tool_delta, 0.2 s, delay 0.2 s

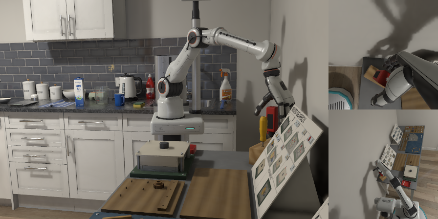R 452 305 1411, -31 90 30, 65 43 -62, 118, tips 21 -3 177, 30 136 178, 6 136 178, -18 137 173, -39 138 151. Base. Camera 471, 0 17 99, 100 2 0

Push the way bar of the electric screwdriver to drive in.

R500489527499500500499t500499500i500500500m500500500r500500500l500501500 B500500500
